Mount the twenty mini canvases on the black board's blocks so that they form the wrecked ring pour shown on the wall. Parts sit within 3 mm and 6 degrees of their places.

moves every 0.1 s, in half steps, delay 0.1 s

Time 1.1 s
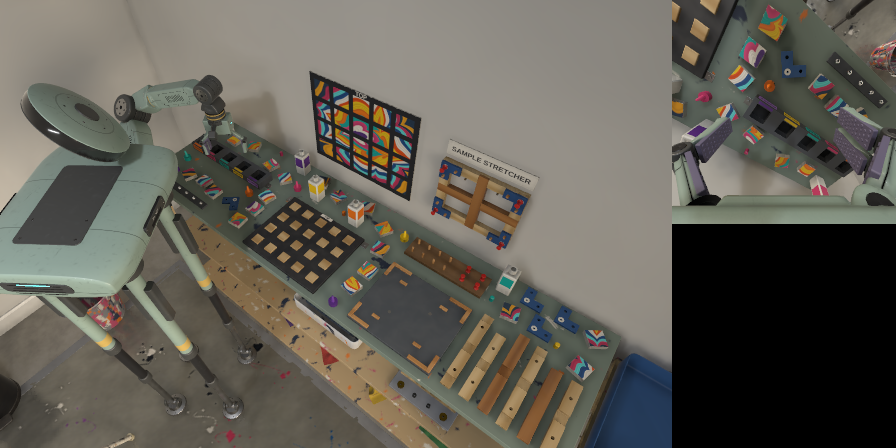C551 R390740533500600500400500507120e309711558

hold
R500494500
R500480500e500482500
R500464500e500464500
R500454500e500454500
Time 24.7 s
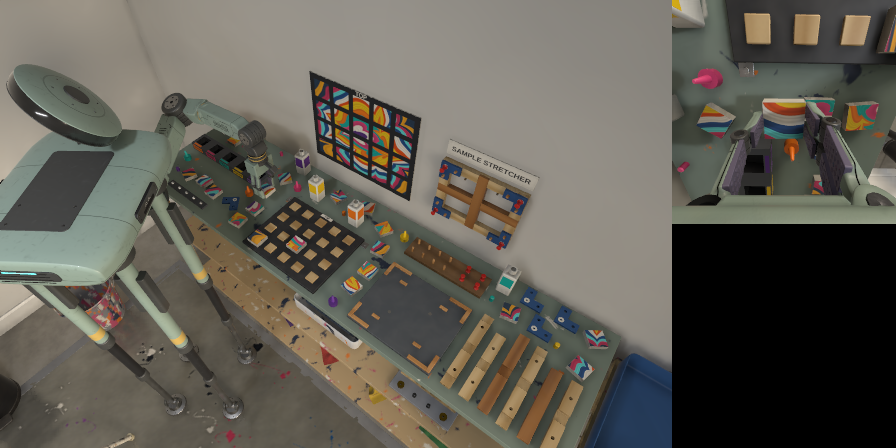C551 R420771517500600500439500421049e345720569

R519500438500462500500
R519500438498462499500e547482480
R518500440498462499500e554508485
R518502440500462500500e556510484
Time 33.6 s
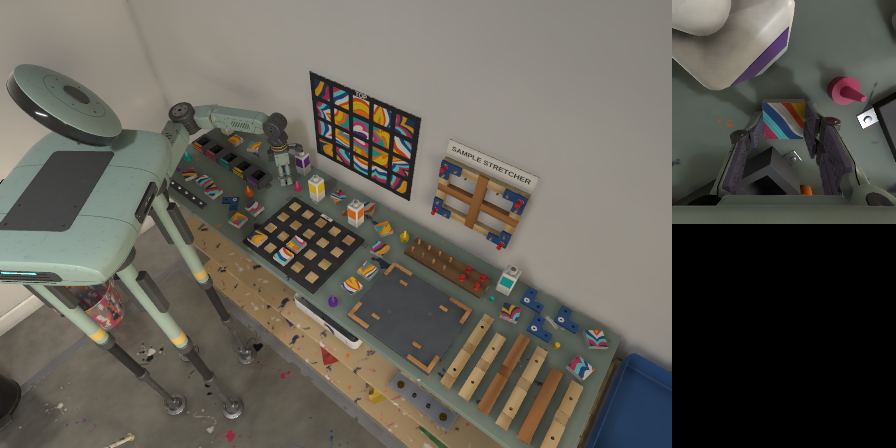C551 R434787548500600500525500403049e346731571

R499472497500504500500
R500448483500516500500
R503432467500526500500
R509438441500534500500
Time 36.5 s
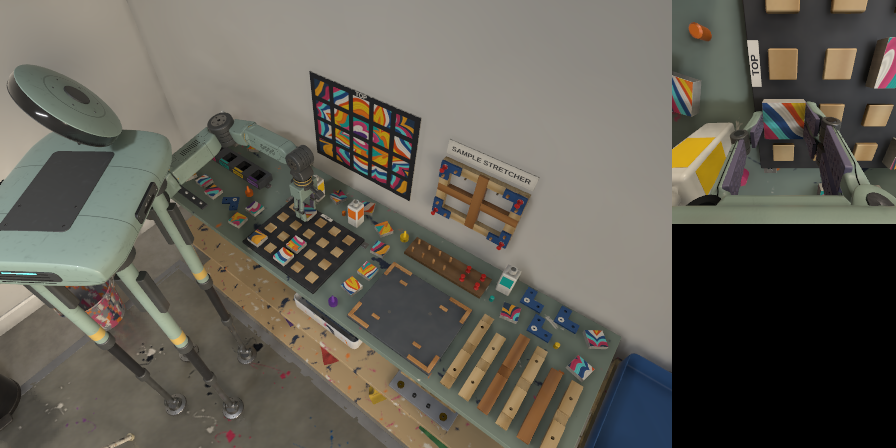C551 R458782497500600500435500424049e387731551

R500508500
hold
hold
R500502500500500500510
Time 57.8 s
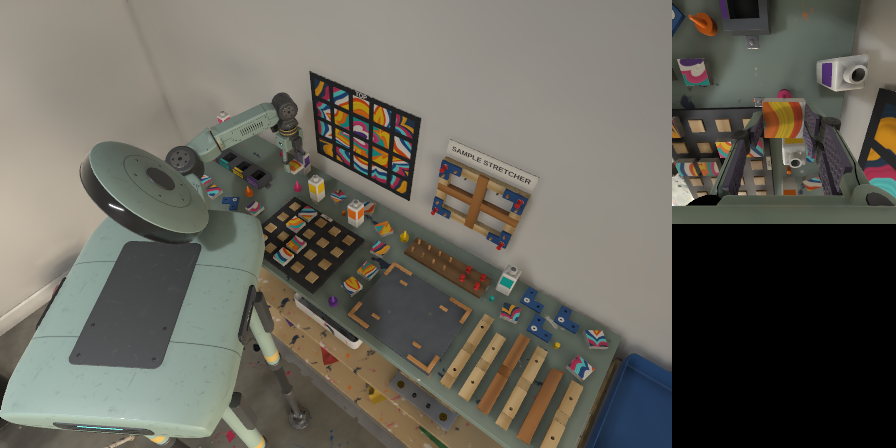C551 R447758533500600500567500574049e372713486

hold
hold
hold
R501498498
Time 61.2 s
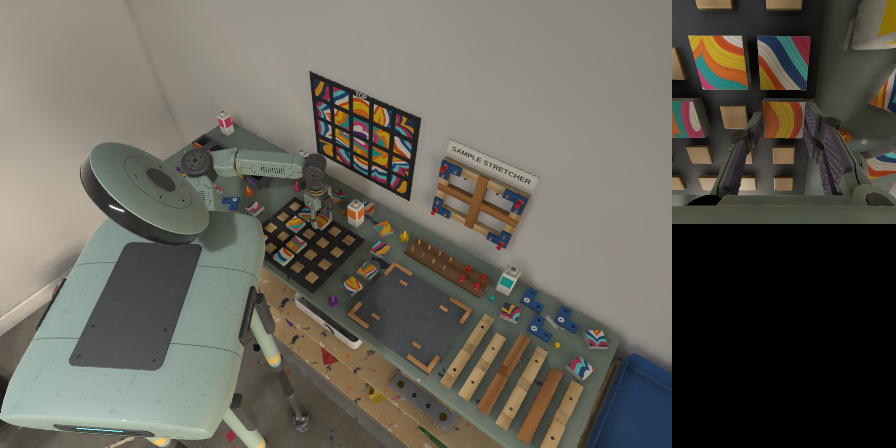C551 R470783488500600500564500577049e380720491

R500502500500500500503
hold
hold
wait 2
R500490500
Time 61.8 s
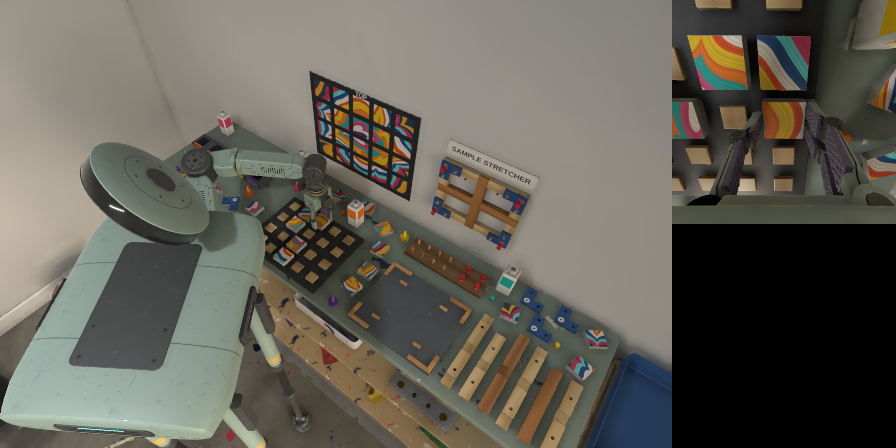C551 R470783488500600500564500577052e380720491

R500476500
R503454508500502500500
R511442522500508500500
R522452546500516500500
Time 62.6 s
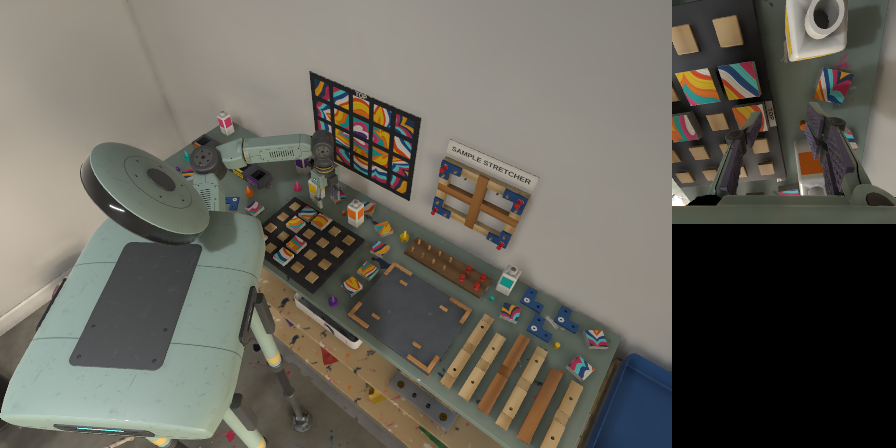C551 R478771504500600499576500564060e387718491

R540506581502524501500
R530518560503518499500e541526510
R517534537503512499500
R508542518
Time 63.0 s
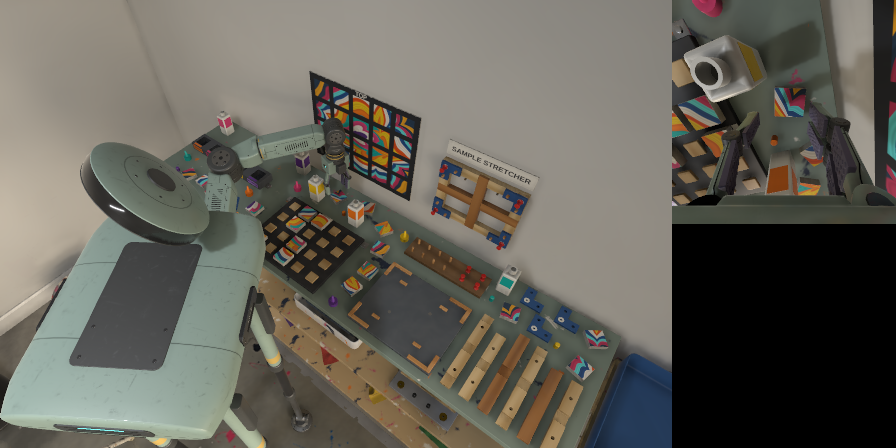C551 R486774518500600499585501552062e399722494

R504540506
R500528500
R500516500
hold
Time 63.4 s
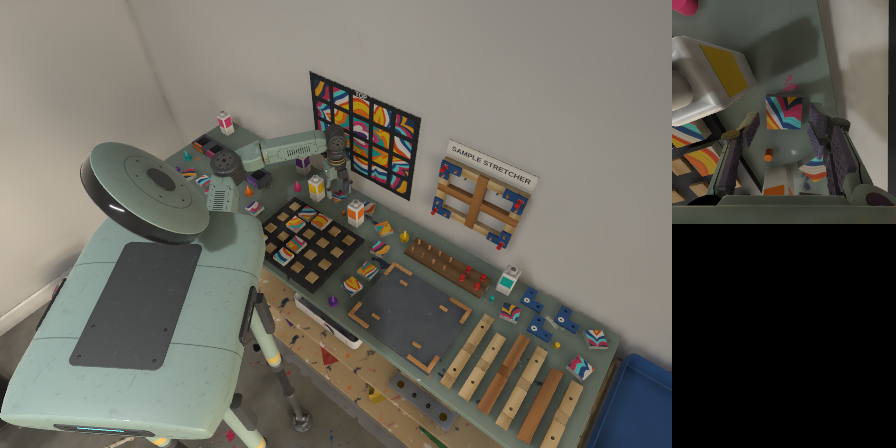C551 R487781520500600500586500551062e400726495

hold
hold
R500508500500502500500
R500516500
R500520500
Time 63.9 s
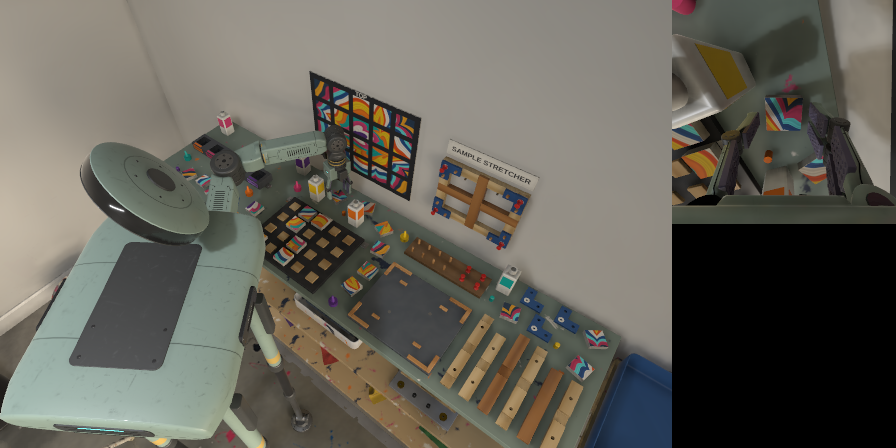C551 R487782520500600500587500550062e400727495

R500518500
R498514499
R498510499500500500480
R500506500
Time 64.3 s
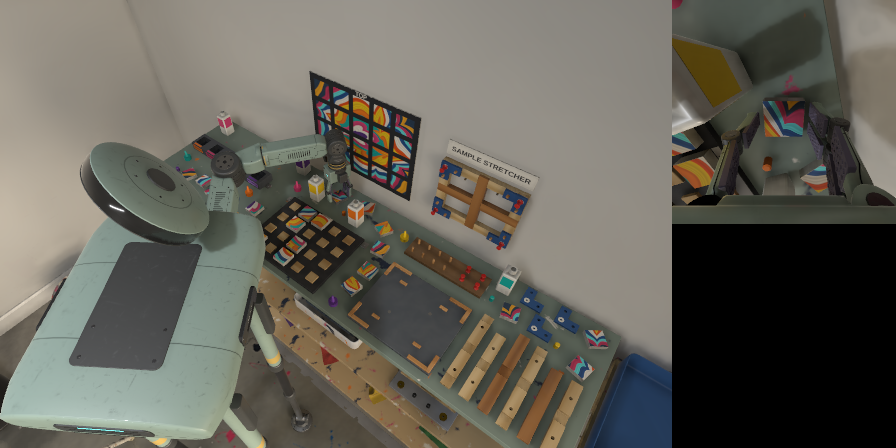C551 R487786520500600500587500550062e400728495

hold
R500502500
hold
hold
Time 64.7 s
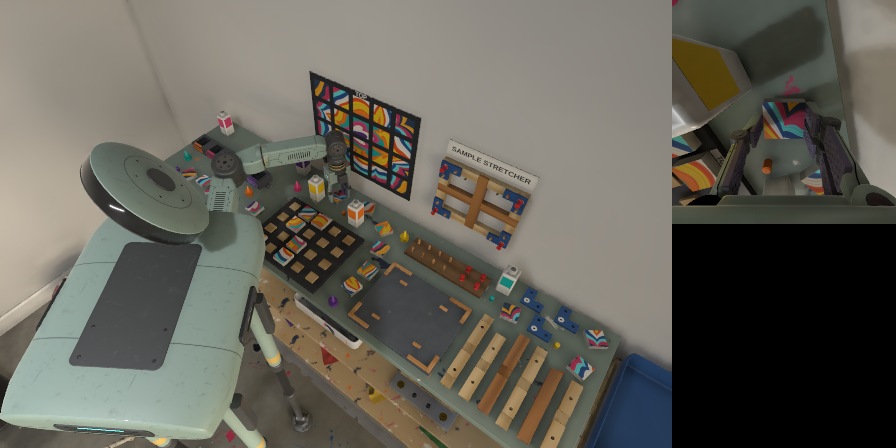C551 R487786520500600500587500550050e400729495

hold
R500500500500500500492
hold
hold
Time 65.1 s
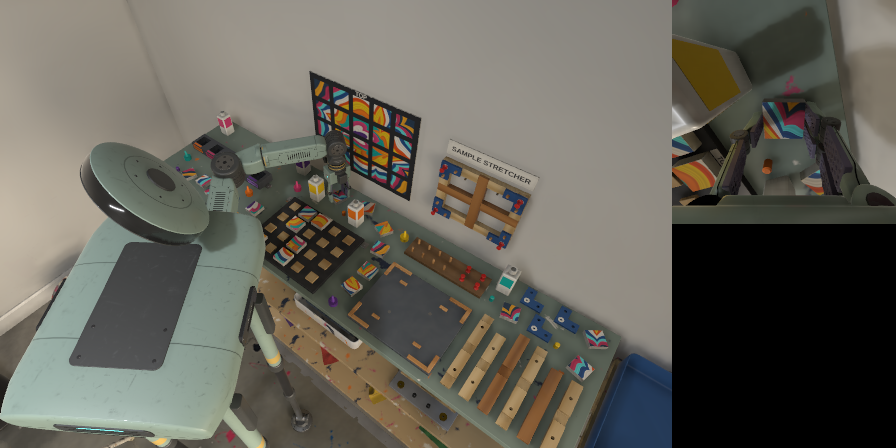C551 R487786520500600500587500550049e400729495

R499490497500510500500
R499474493500520500500
R499444482500528500500
R497422471500534500500
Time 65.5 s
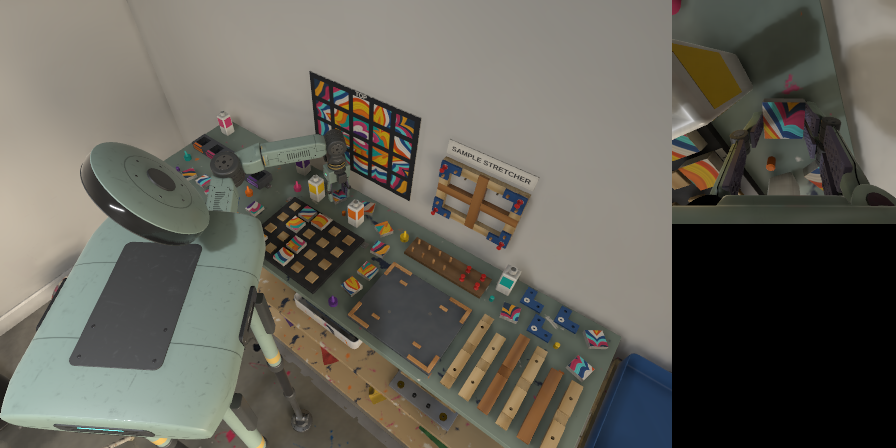C551 R486784519500600500590500544049e399728495

R495412464500538500500
R494416463499538502500
R492438460499540502500
R492462460500540500500
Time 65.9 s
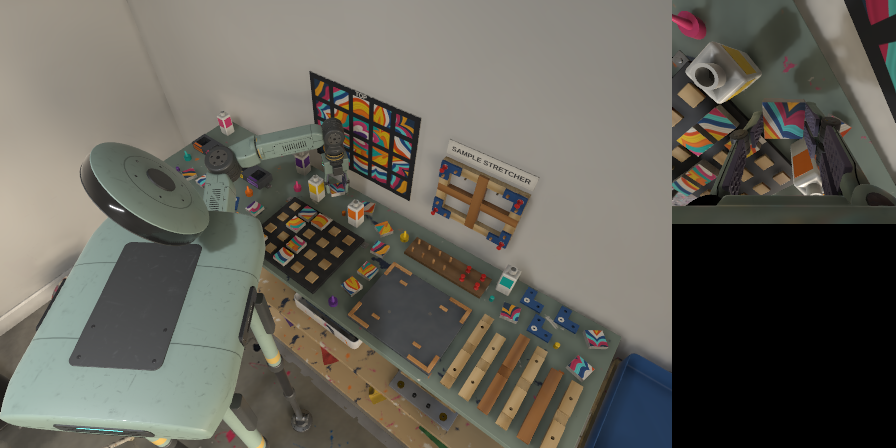C551 R485767512500600501598500519049e398720493

R494484461498538499500
R494494461497538501500
R494500461499538502500
R495500459500540500500
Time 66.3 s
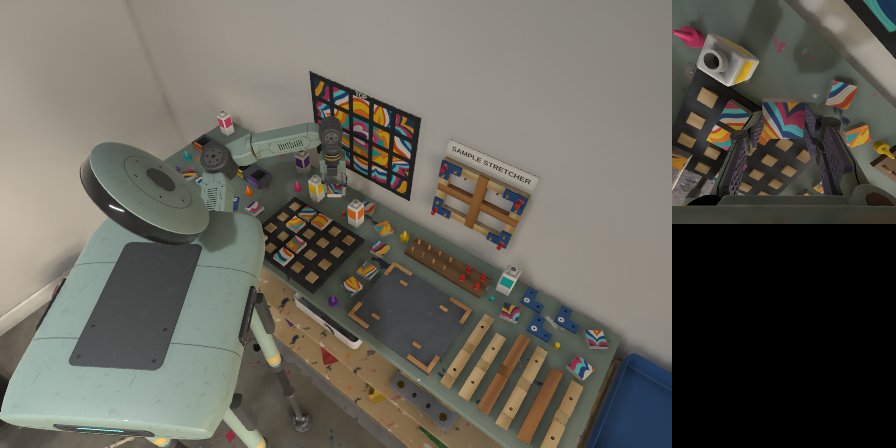C551 R484762504500600500599500490049e396718492

R494500461500538500500e492514503
R492502460498538499500
R492502460498538499500
R495500459500540500500
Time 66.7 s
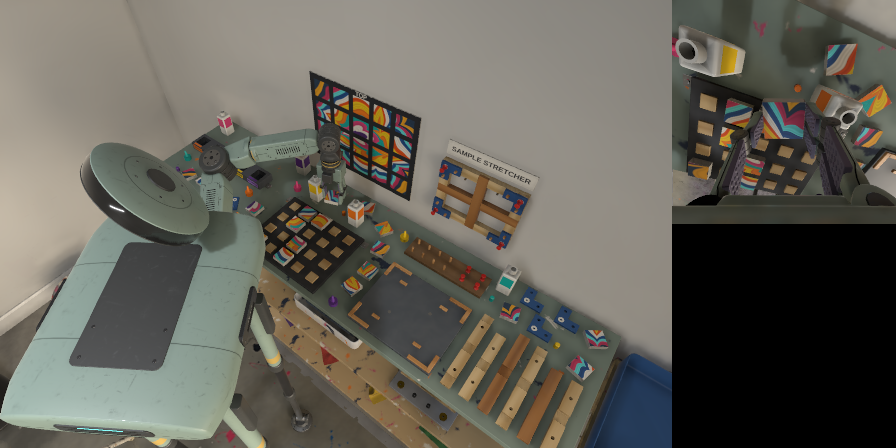C551 R483762495500600500593500462049e394720493

R495498459499540502500
R494500461499538502500e493490497
R494500461500538500500e490476492
R494500461500538500500e491484494
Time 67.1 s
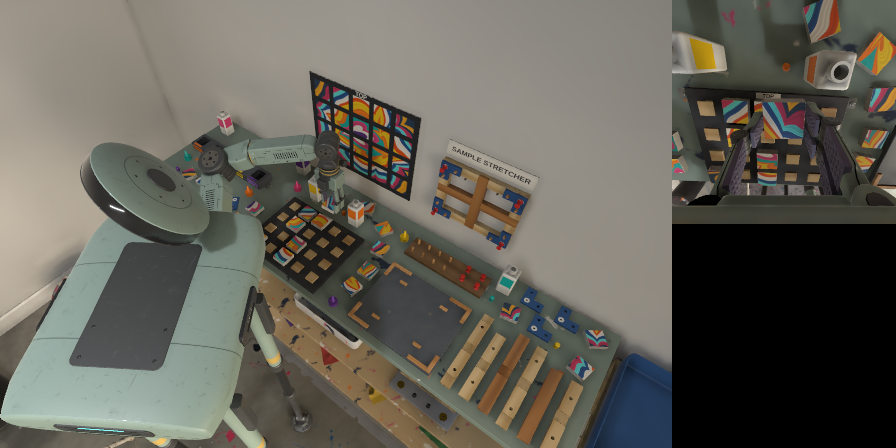C551 R481762486500600500576500434049e393718492

R494500461498538499500
R494500461498538499500
R492500460500538500500
R493500458499540502500
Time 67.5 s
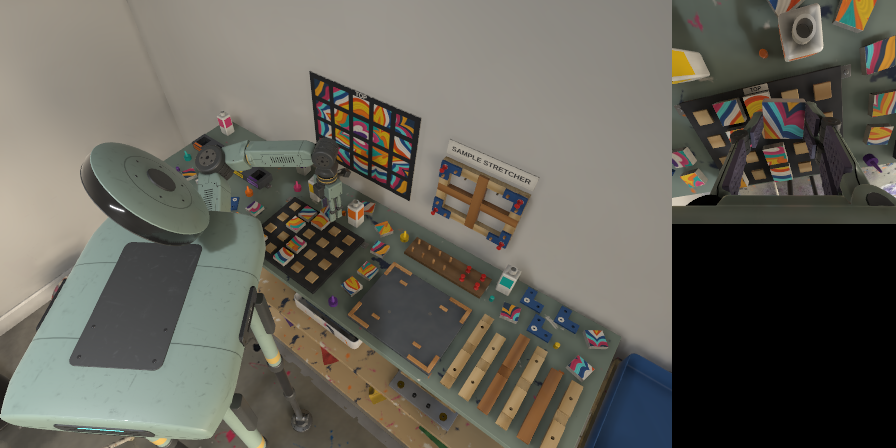C551 R480762477501600500554500416049e392719492

R494500461499538502500
R494500461500538500500
R494500461500538500500e504502502
R494500461500538500500e500480494
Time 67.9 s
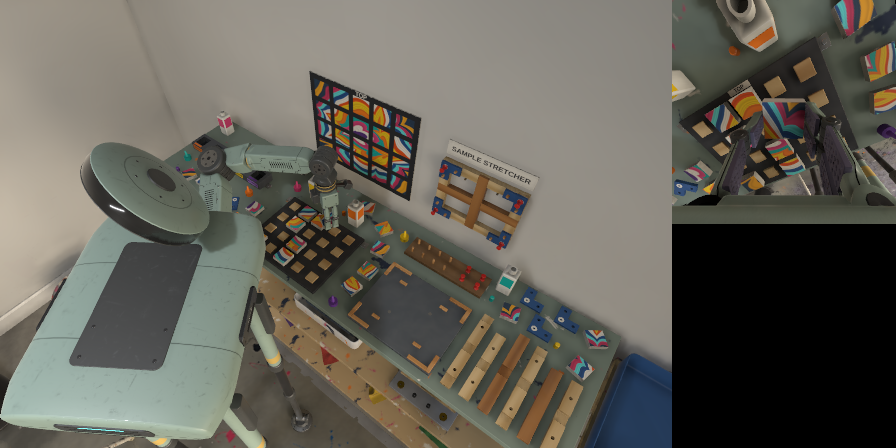C551 R479762470500600500531500405049e393720493

R494500461497538501500e500480494
R494500461498538499500
R494500461498538499500
R494500461500538500500
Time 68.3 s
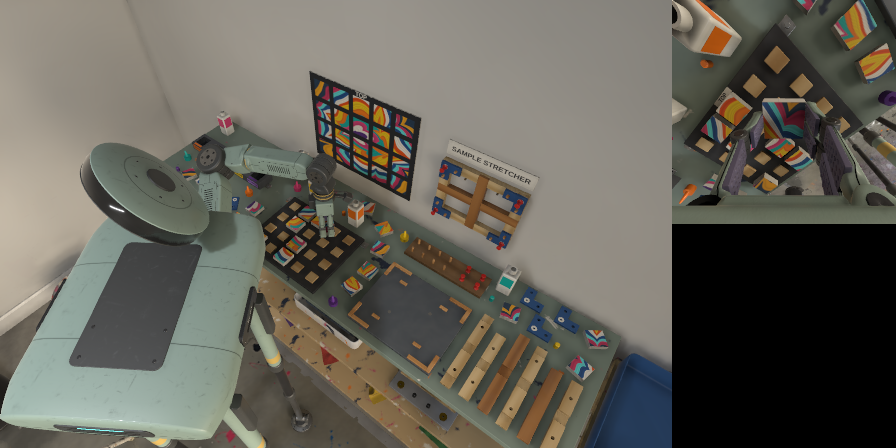C551 R477762461500600500503500400049e394718492

R494500461500538500500
R492500460500538500500
R494500461499538502500
R494502461499538502500
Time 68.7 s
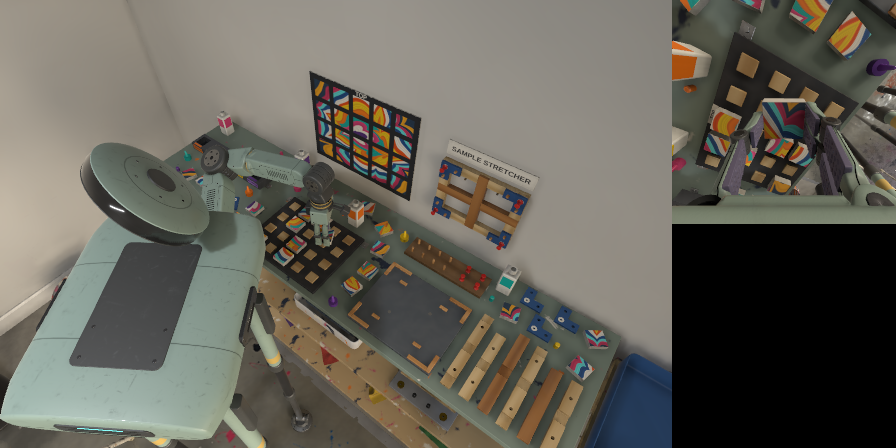C551 R476762452500600500471500404049e398720493

R494512461500538500500e510490497
R494526463500538500500e503488497
R494546472498536499500e507512503
R499562482498532499500
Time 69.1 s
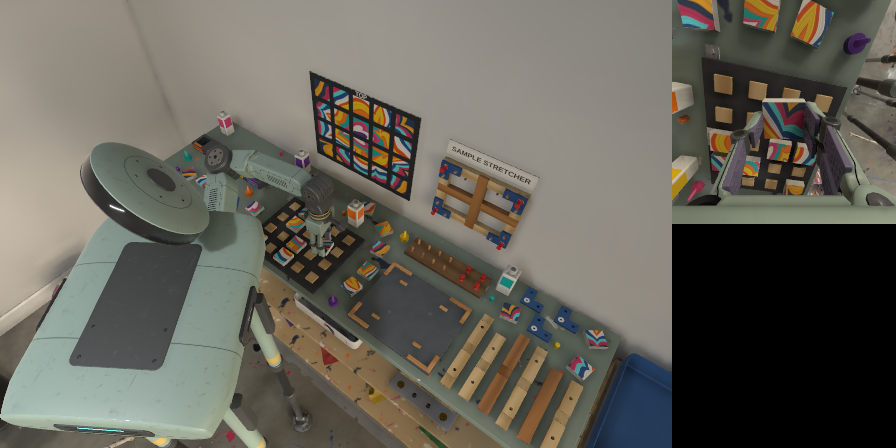C551 R474765445500600501448500414049e400719493

R499564491500520500500
R499550497
R498532499
R500516500
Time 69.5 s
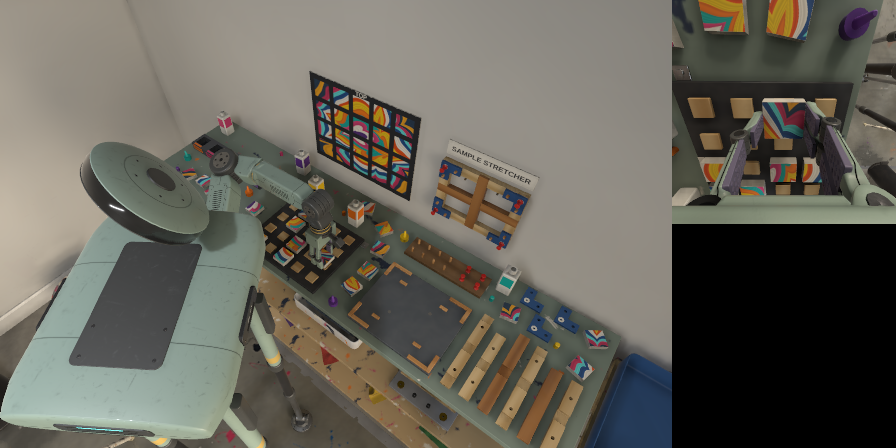C551 R474777442500600500436500423049e401725495

hold
R500502500
R500500500
hold
R500500500
R500508500
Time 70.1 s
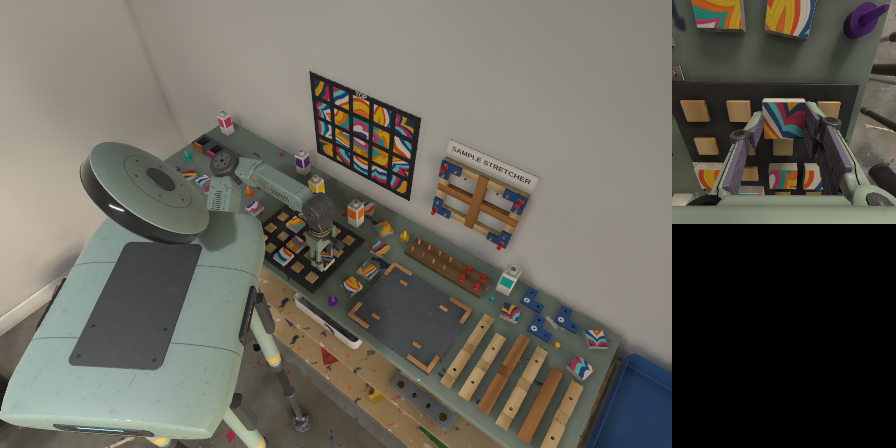C551 R474779442500600500436500423049e401726495

R502514501500502500500
R502518501
R500518500
R500514500
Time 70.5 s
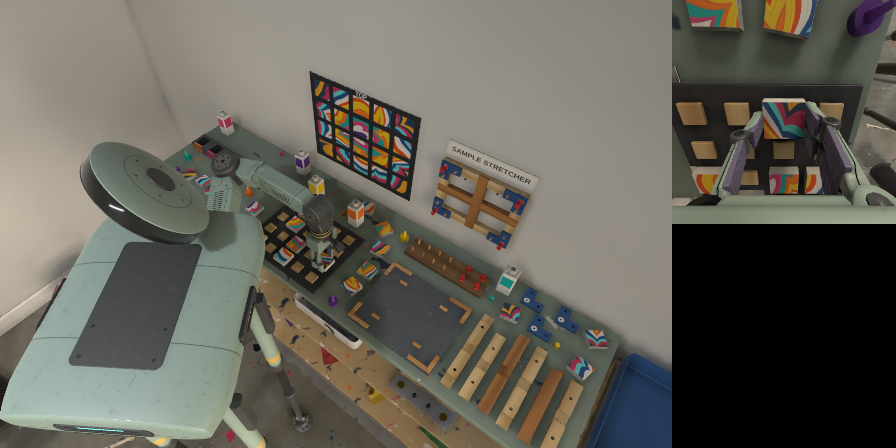C551 R474781442500600500435500424049e401727495

R500512500
hold
hold
R500502500500500500510
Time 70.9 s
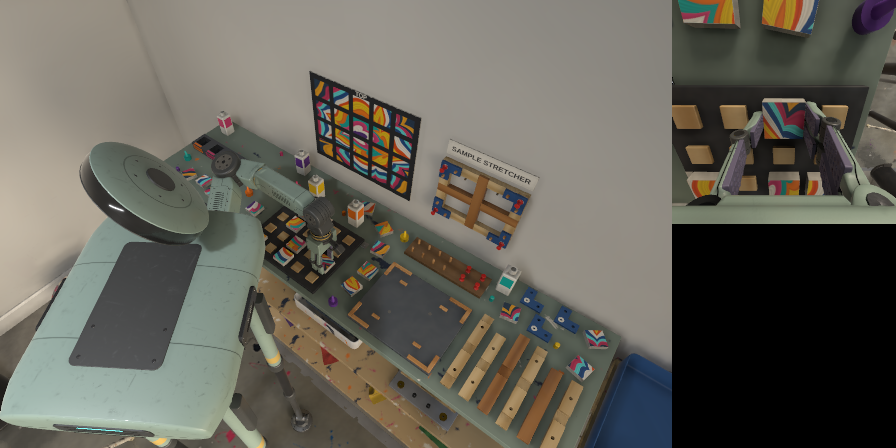C551 R474783442500600500435500424049e401728495

R500502500500500500503
hold
R500500500
hold
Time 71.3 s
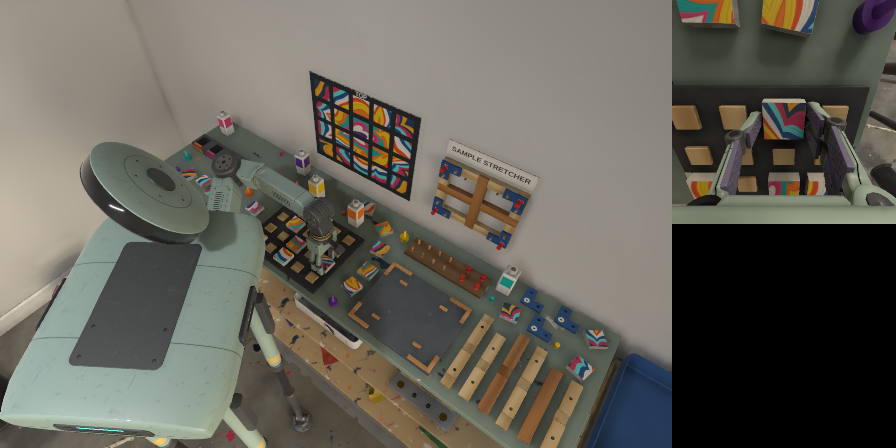C551 R474784442500600500435500424054e401728495

hold
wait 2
R500488500
R500474500
R501452498500510500500
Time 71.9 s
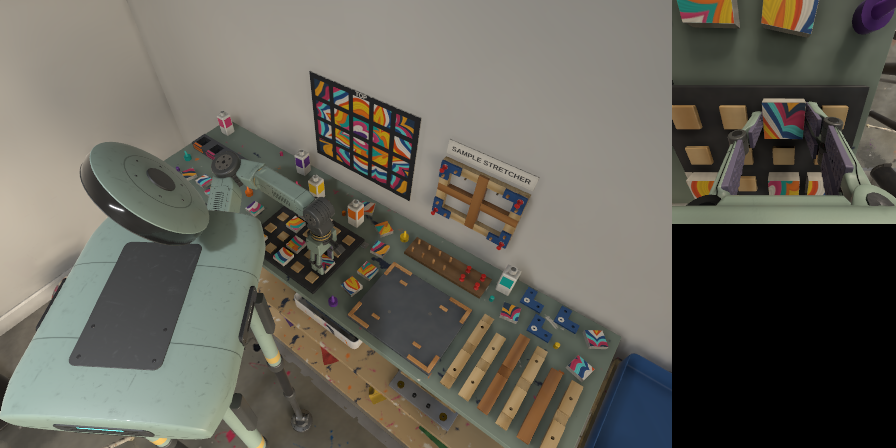C551 R474783442500600500435500424052e401728495

R504440495500520500500
R509452493500528500500
R513474488499534502510
R517492485499538502500
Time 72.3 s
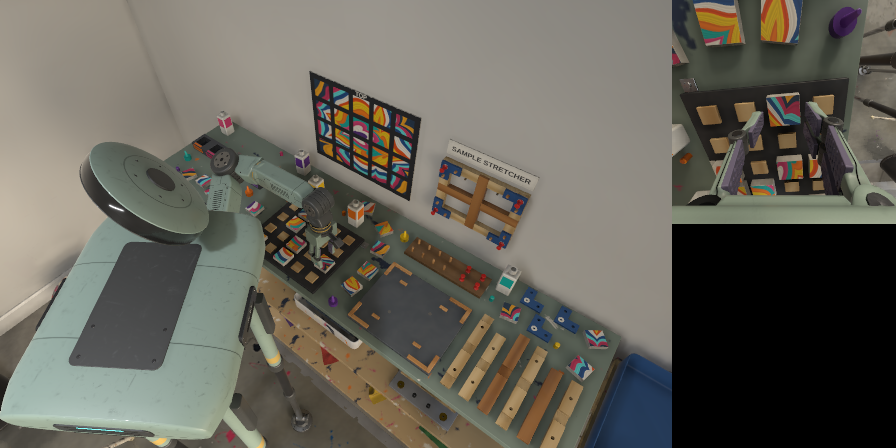C551 R475772441500600501426501432052e403724494

R518498483500538500500
R518500483500538500500
R518500482500538500500
R518502482500538500500e524488495
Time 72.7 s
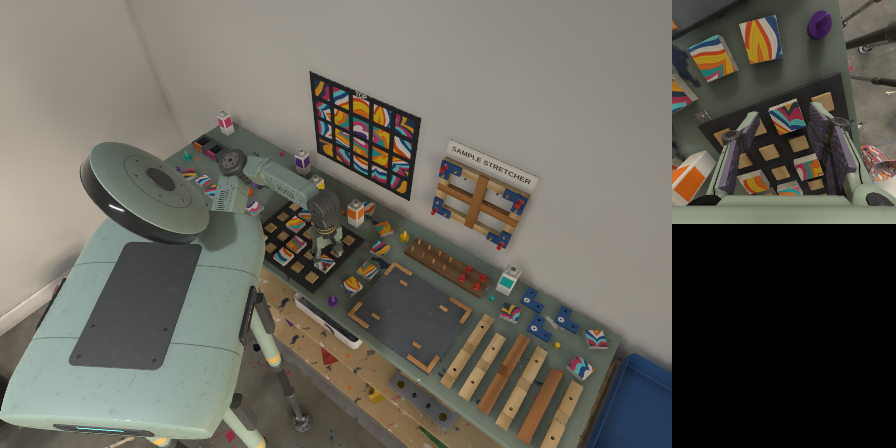C551 R479771438500600500410500456062e410725494

R518502483500538500500e518478492
R518500483500538500500
R518500483498536499500
R519500484498536499500
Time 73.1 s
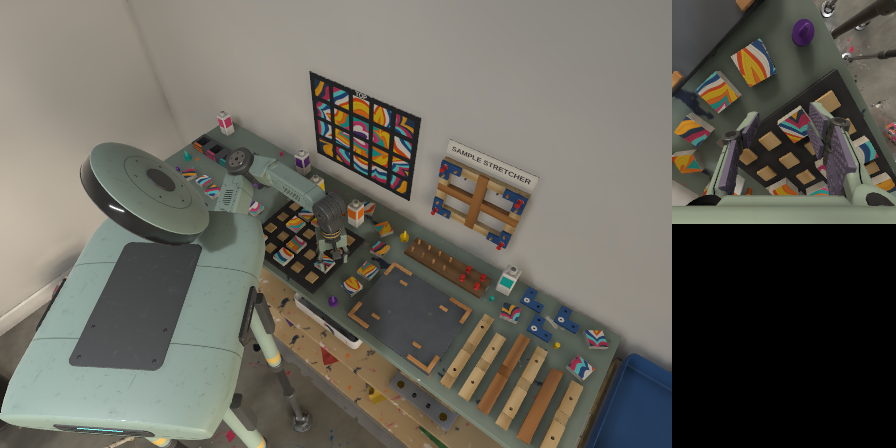C551 R483771434500600501402500482062e415723493

R519500484500538500500
R518500482500538500500
R518500483500536500500
R518500483501538498500
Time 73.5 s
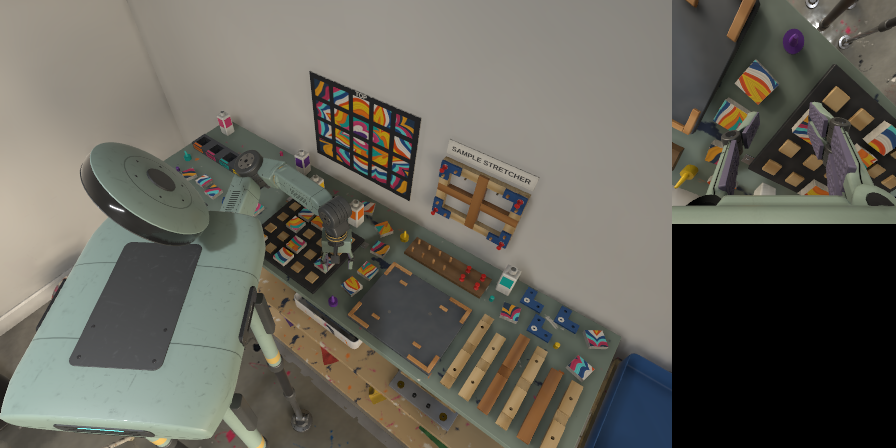C551 R487771431500600500401500510062e422725492

R518500483500538500500e523492492
R518500483500538500500e517476490
R518500482500538500500e518484492
R518500483500536500500
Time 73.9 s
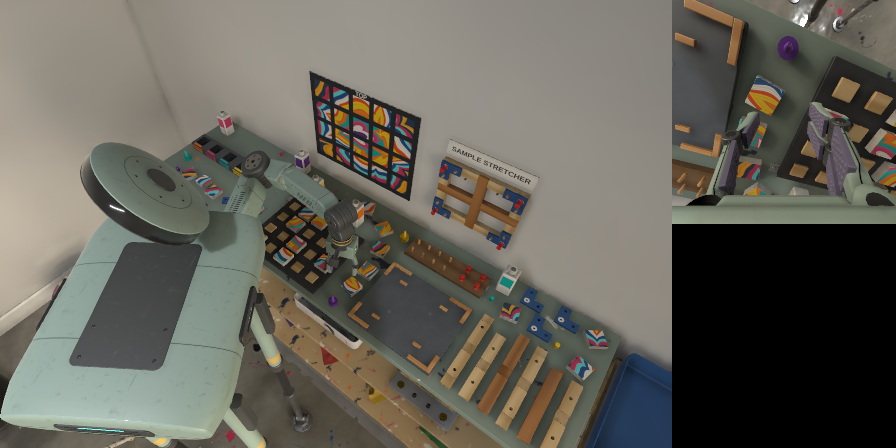C551 R490771427500600500407500538062e427724490

R518502483500538500500
R518502483500538500500
R517504485498536499500
R513514488498534499500
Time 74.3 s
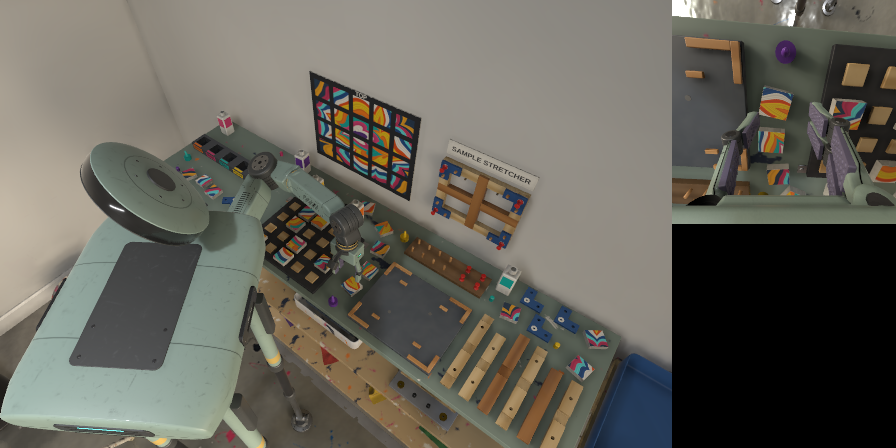C551 R494772423499600500421499562062e433725488

R507530492500530500500
R503540497501518498500
R501540498
R500528500
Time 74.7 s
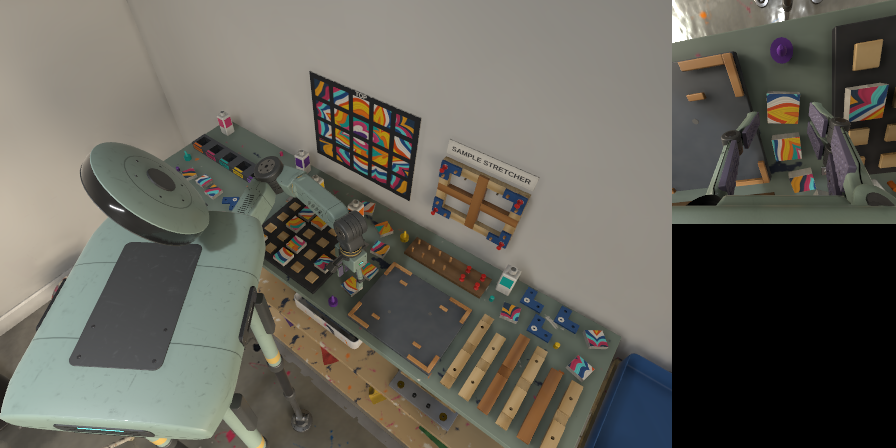C551 R496777422500600500436500577062e436729488

R500516500500500500500
R500506500
hold
hold
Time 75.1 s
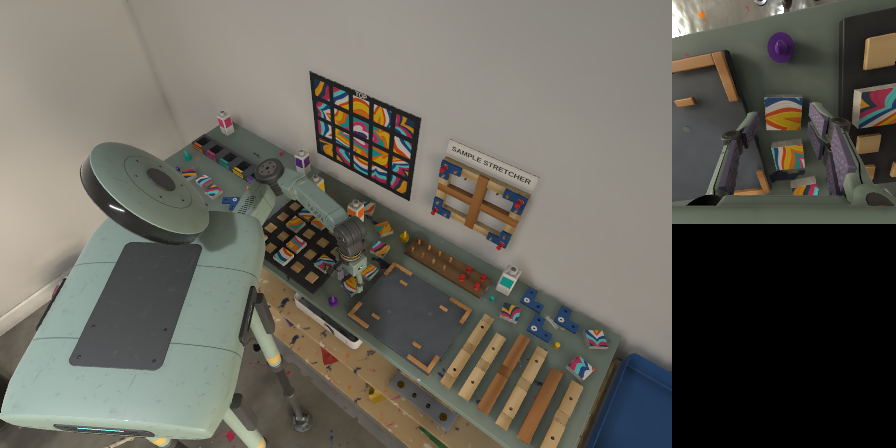C551 R496781422500600500436500577062e436731489

R500508500
R501516498
R501518498
R502518501
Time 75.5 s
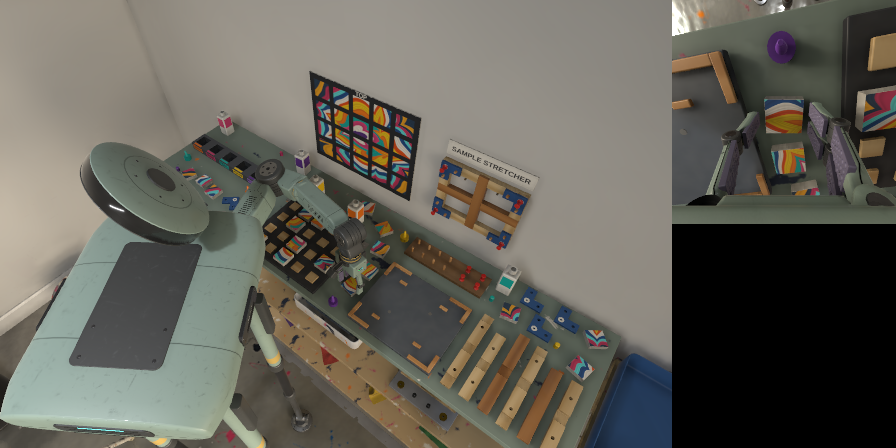C551 R496784421500600500436500577062e437733489

R502514501
R500510500500500500480
hold
R500504500
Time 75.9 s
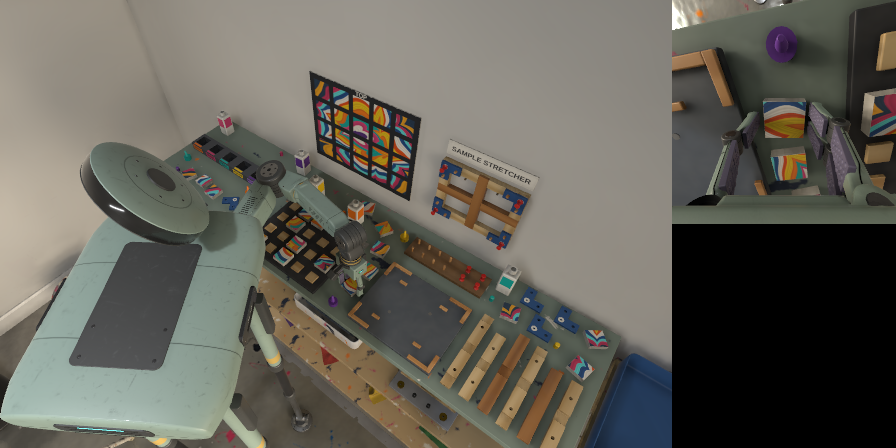C551 R496786421500600500436500577057e437734489

hold
hold
hold
R500500500500500500492
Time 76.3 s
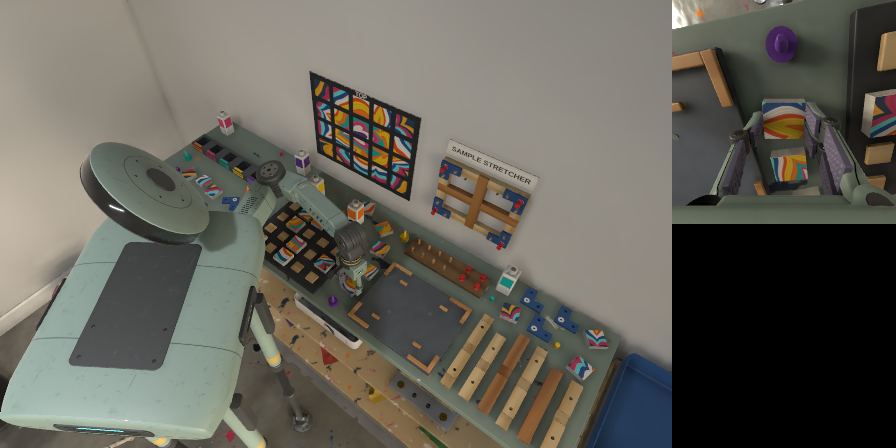C551 R496786421500600500436500577049e437734489

hold
hold
R499488502500498500500
R498472504500494500500
R497446512500482500500
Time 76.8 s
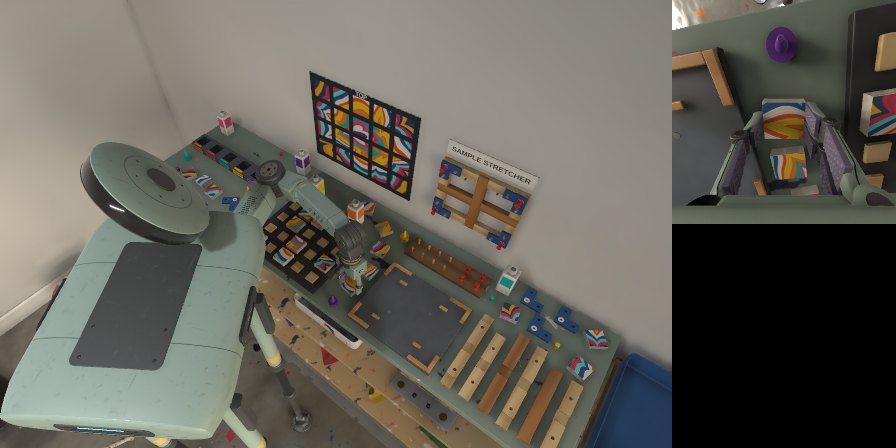C551 R496785422500600500435500576049e436733489

R495428522500470500500
R491438533499464502500
R490464541499462502500
R489484547500460500500
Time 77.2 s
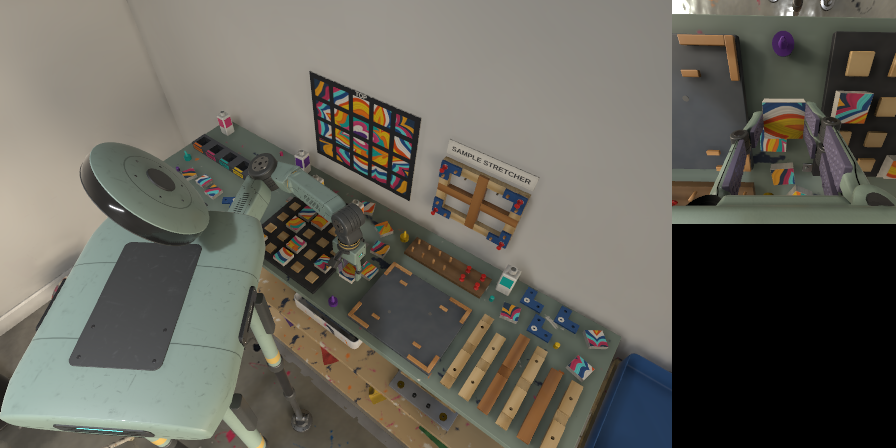C551 R495772427500600500420500560049e432726489

R487496547500460500500
R487500549502460501500
R489500549502460501500
R489500547500460500500
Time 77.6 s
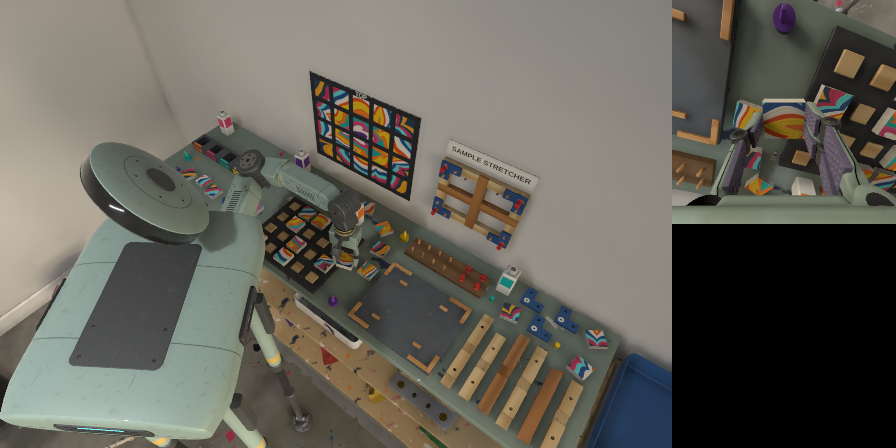C551 R492771437500600500406500534049e423724492

R487500547500462500500
R487500547500462500500
R489500549502460501500
R489500549502460501500
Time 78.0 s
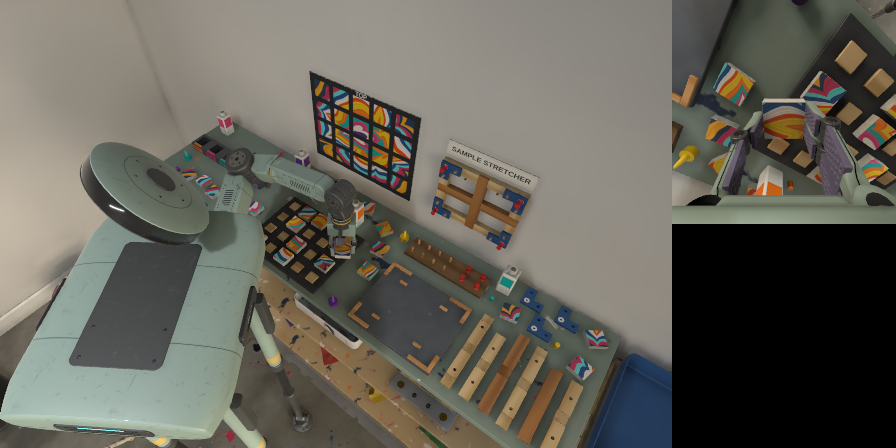C551 R490771449500600500400500502049e412723493

R489500547500460500500
R487500547500462500500
R487500547500462500500
R489500547500462500500
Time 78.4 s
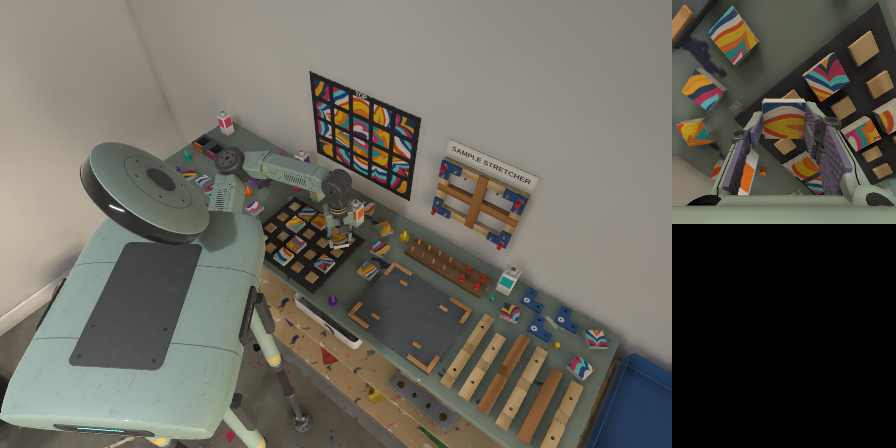C551 R487771458500600500403500477049e406722494

R489500547502460501500
R487500547502460501500
R487500547501462498500e472502499
R487500549501460498500
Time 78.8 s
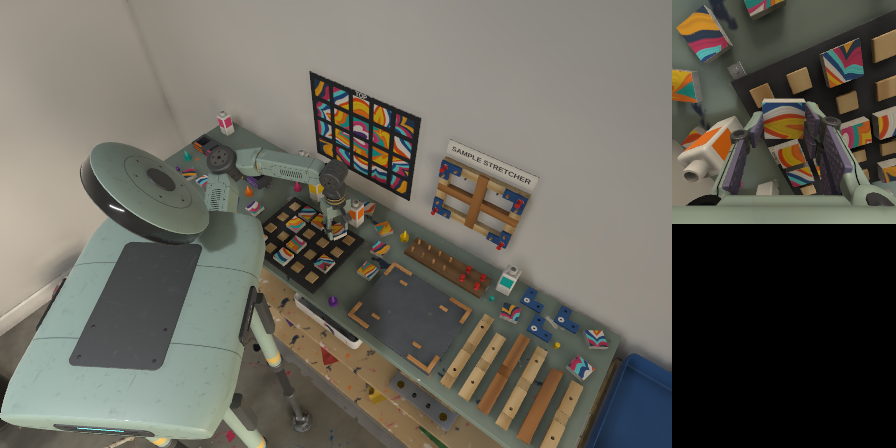C551 R485771468500600500413500450049e400721493

R488502545500460500500
R493508534500464500500
R495514524500468500500
R497526512502478501500
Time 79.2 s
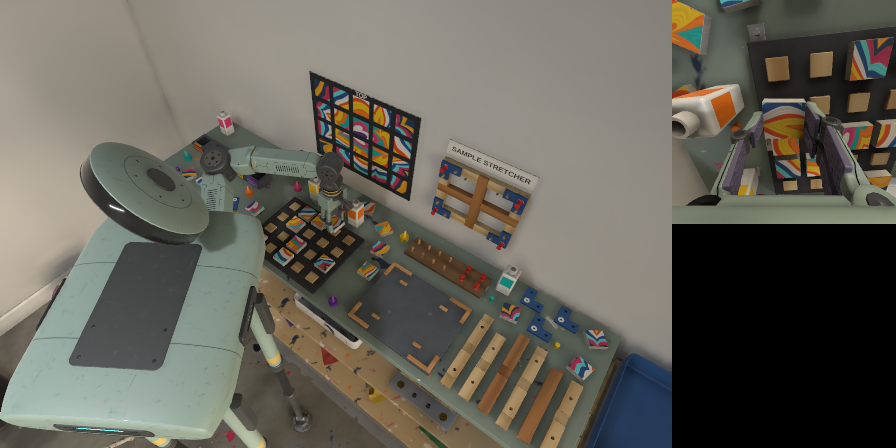C551 R483772476500600500431500428049e395721493

R498534504
R500530500
R500518500
hold
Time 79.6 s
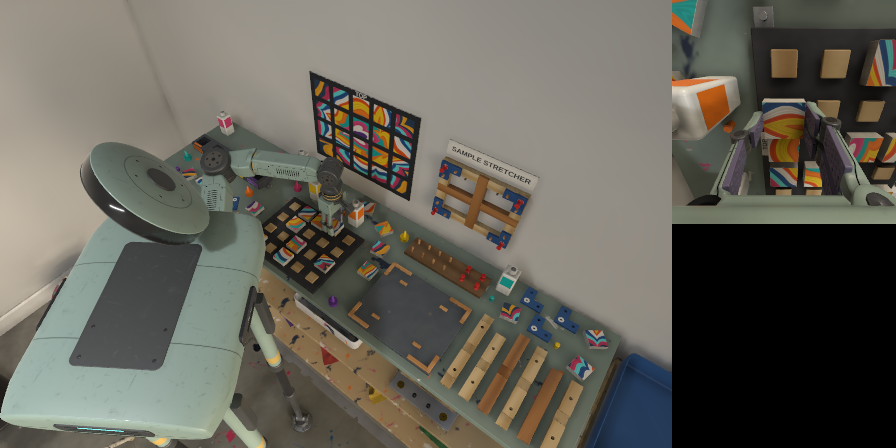C551 R483779477500600501436500423049e394723494

hold
hold
R501508498
R501514498
R501518498
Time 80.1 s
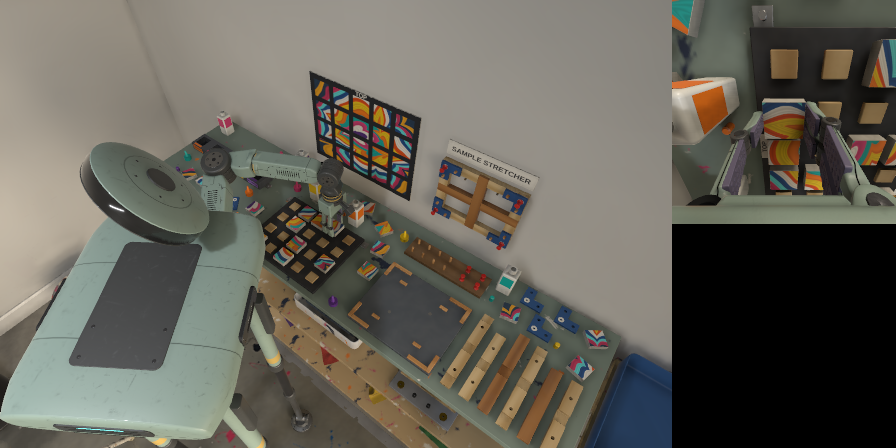C551 R483780477500600501436500424049e394724494

R500518500498500499500
R500516500
R499512502
R500508500
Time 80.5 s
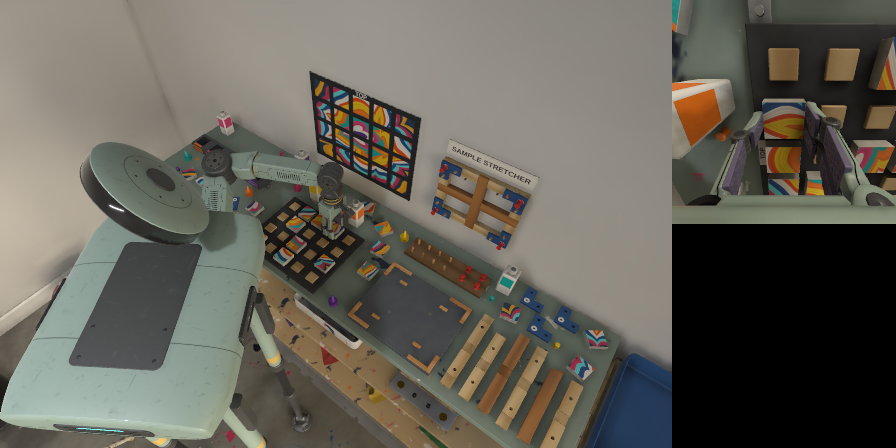C551 R483783477500600500435500424049e394725494

hold
hold
R500504500500500500510
R500504500500500500503
hold
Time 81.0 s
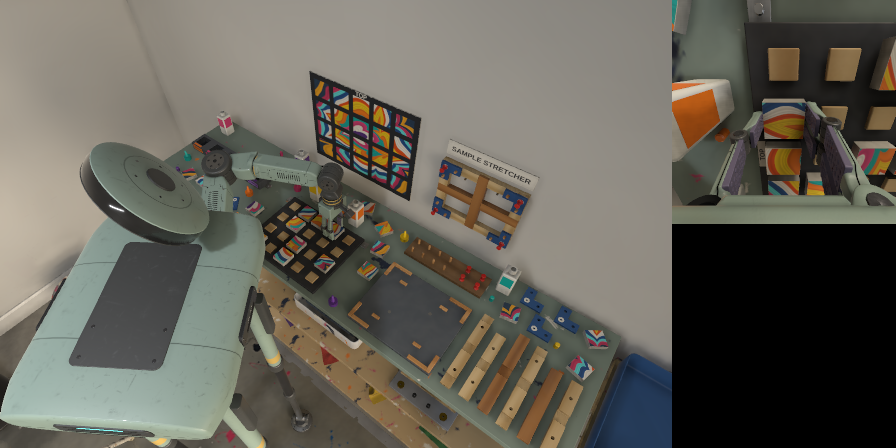C551 R483784477500600500435500424052e394725494

hold
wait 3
R500486500
R501472498500498500500
R506450496500490500500
